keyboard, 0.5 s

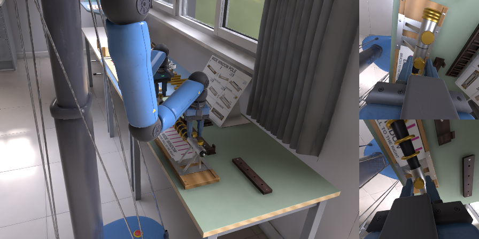R 86 626 1078, 0 100 0, 97 0 23, 31. L -74 625 1464, 0 100 0, 89 0 46, 32. Base. Camera 781, 2 46 89, 100 -4 0

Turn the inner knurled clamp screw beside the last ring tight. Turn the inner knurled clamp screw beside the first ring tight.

R> a1 q62 x14 L> q62 x14
